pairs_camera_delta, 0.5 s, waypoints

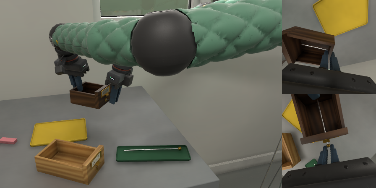R -98 19 940, -25 84 48, 39 -37 85, 11. L -237 -23 981, 9 79 61, -92 -16 35, 8. Camera 517, 1 -92 -40

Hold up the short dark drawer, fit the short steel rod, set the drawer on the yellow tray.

R: position x=-8 y=-2 z=+4 rotation rx=+0.0 ry=-0.5 rz=+0.1 grip=-10 | L: position x=+0 y=+0 z=-1 rotation rx=-0.1 ry=+0.1 rz=-0.2 grip=-7
